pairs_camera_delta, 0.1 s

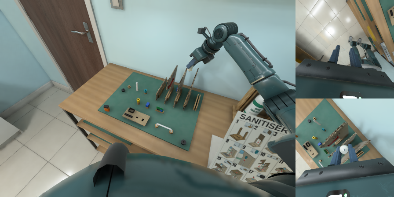R 220 -169 645, -26 31 91, 82 -43 38, 22. L -400 56 244, 0 67 74, 98 -15 14, 31. Base. Head -12 48. Camera 635, 0 -67 -74

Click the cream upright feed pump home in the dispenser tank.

R: position x=+12 y=+0 z=-3 grip=-22 | L: position x=+0 y=+0 z=+0 | base forward=+0 left=+0 turn_left=+0.0
